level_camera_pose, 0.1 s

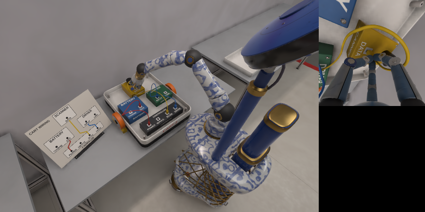R -174 915 974, -29 89 36, -55 -46 69, 2, tips 0 -5 144, 9 6 146, -10 7 146. Base. Camera 1824, 1 76 64, 100 -1 0
R456729494471589536445454569002t500500500i500500500m500500500 B500500500

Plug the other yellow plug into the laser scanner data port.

R456730494471589535444455569000t500501500i494496497m506495497
